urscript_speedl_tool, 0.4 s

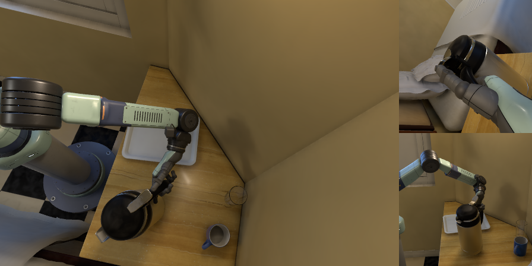R -5 698 85, 40 18 -90, -87 39 -30, 0, tips 100 61 76, 22 60 95, 5 48 88, -14 121 117, -22 36 51. Camera 983, 10 92 39, 99 -11 0

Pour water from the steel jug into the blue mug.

speedl(in_tool([0.028, -0.017, -0.009, 0.04, 0.00, -0.03]), a=5)
rq_move(255)
set_thumb([0.000, 0.000, 0.000])
set_index([0.000, 0.000, 0.000])
set_middle([0.000, 0.000, 0.000])
set_ring([-0.003, -0.007, 0.001])
set_little([-0.002, -0.001, -0.003])
